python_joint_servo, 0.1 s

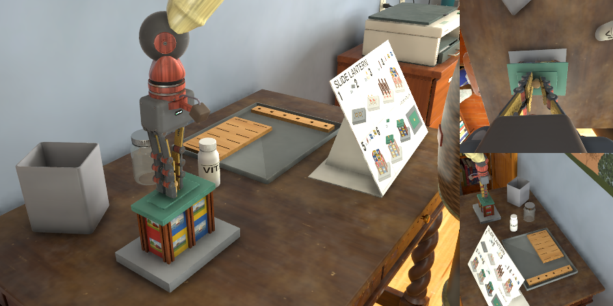R joints -24 50 26 60 -1 42 47, 700 303 161, 4 1 -100, -38 -92 -2, 17. Torso joints 399. Base. Camera 350 1041 629, 27 -85 -45, -96 -28 -3
arm.servo_j([-0.428, 0.873, 0.451, 1.041, -0.014, 0.731, 0.828])
arm.gripper.move(0.017)
torso.move(0.399)
base.move(0.000, 0.000, 0.000)

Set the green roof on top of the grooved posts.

arm.servo_j([-0.426, 0.866, 0.456, 1.048, -0.008, 0.722, 0.822])
arm.gripper.move(0.000)
